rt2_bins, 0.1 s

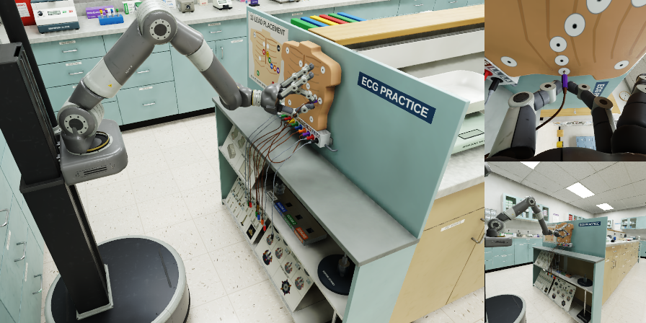R 817 -153 1027, 86 -51 -5, -5 -17 98, 4, tips 0 -16 175, 30 124 157, 0 11 177, -30 126 156. Base. Camera 135 -1157 1580, 32 77 -56, 92 -39 -2

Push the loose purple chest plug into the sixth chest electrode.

0 127 128 128 129 127 131 255 128 128 128 128 128 128 128 128 128 128 128 128 128 128 128
